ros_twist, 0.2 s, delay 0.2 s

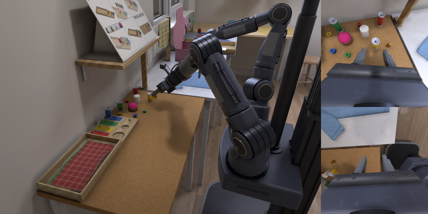R 344 -324 892, 9 1 -100, -99 -9 -9, 46. L 560 -151 837, 70 -18 -69, -26 -97 0, 50. Base. Camera 104 907 1405, 33 -80 -50, -93 -37 -1

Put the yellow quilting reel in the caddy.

right_twist: {linear: {x: 0.000, y: 0.000, z: 0.000}, angular: {x: 0.00, y: 0.00, z: 0.00}}
right_gripper: {position: 0.046}
left_twist: {linear: {x: 0.012, y: -0.004, z: -0.012}, angular: {x: 0.00, y: 0.00, z: 0.00}}
left_gripper: {position: 0.050}
cmd_vel: {linear: {x: 0.000, y: 0.000}, angular: {z: 0.00}}
